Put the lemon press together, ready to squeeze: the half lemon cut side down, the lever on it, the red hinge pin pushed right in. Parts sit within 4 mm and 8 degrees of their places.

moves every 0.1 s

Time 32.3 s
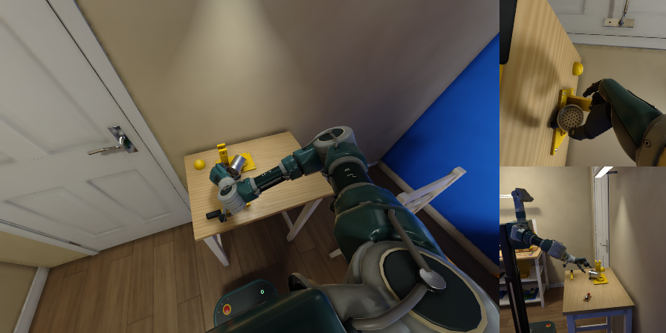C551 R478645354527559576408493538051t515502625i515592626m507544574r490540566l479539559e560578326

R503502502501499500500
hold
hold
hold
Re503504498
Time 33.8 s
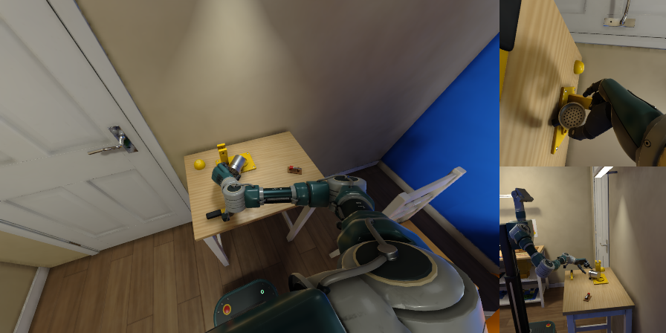C551 R479645355527559576408493538051t515502625i515592626m507544574r490540566l479539559e571605308

R500500498e501527474
R500500498500500499500e499527472
Re498520478
hold
hold
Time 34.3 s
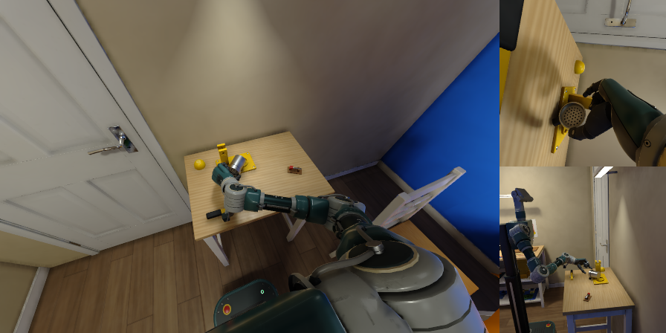C551 R479645355527559576408494538051t515502625i515592626m507544574r490540566l479539559e571615297

R503504505
R506507510
R507508512
R505507510
R503506508
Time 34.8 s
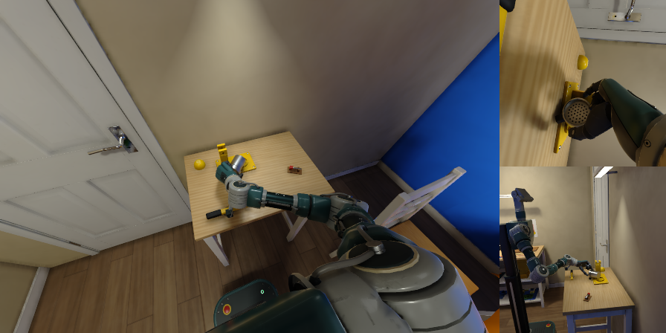C551 R482649360527559576408494538051t515502625i515592626m507544574r490540566l479539559e572614297

R502504505
R501502503
hold
R500500500
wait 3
Rt500504500i500496500
hold
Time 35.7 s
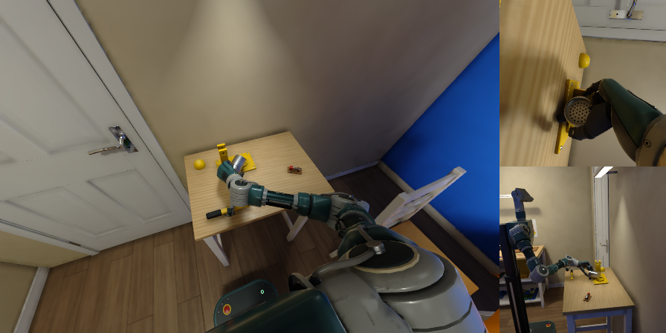C551 R483650362527559576408494538050t516502625i515591626m507544574r490540566l479539559e572614297

Ri500496500
Rt500504500i500496500
Ri500496500
Rt500504500i500496500
Rt499500500i500500499
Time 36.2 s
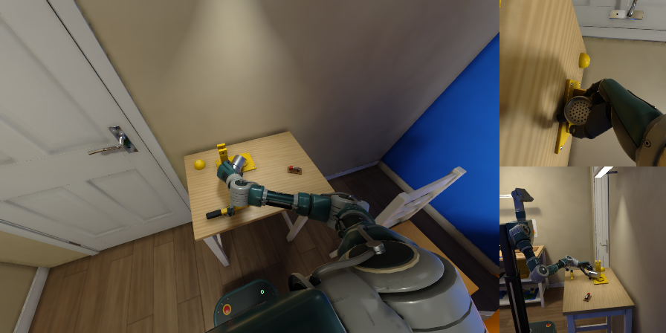C551 R483650362527559576408494538043t516507625i515586626m507544574r490540566l479539559e572614297

Rt500508500i501492500m500500499r500500499l500500499
Rt500516499i501484499m500500497r500500497l500500497
Rt501522498i501478498l501500497
Rm500500497r500500497
Rt501524497i501478497m500500497r500500497l501501498
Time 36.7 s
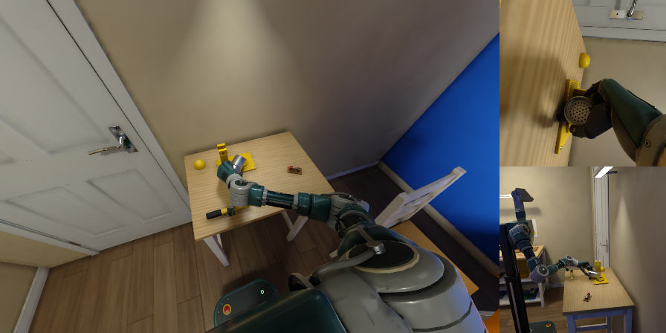C551 R483650362527559576408494538040t515508625i515584625m507544571r490540563l479539556e572614297

Ri502478497m500500497l501501498
R501498499497498501500m500500497r500500497l500500498
R504496500495496502500t501523497m500500497r500500497l500500498
R506494501494494503500
R507494501493492503500i502477497m500500497r500501498l500501498
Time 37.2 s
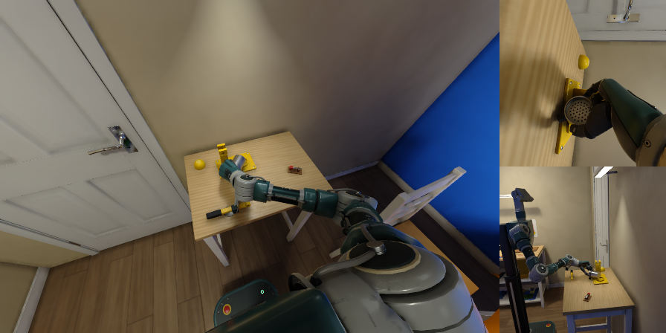C551 R484649362522564574406494533040t515509624i515584625m507544567r490540559l479540553e576611299

R506494502493492503500
R506495502493492502500m500500497r500501498
R506495502492492502500
R506495502492492502500m500501498r499501499l500501499
R506495502493492501500
